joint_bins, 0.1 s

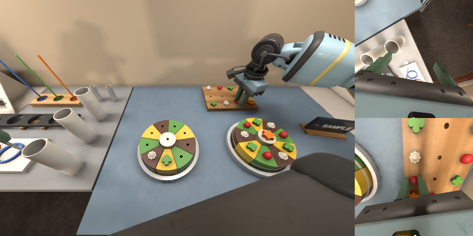R joints 127 65 -92 102 -88 92 -54, 509 -385 35, 1 0 -100, 100 1 1, 20. L joints 150 67 -86 123 117 -108 96, 379 309 194, -1 0 -100, -58 81 0, 110. Torso joints 325. Base. Head -16 50. Camera 214 -21 381, 62 -18 -77, -28 -96 0

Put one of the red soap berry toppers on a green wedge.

130 128 129 128 129 130 128 34 128 128 128 128 128 128 128 255 128 128 128 128 128 128
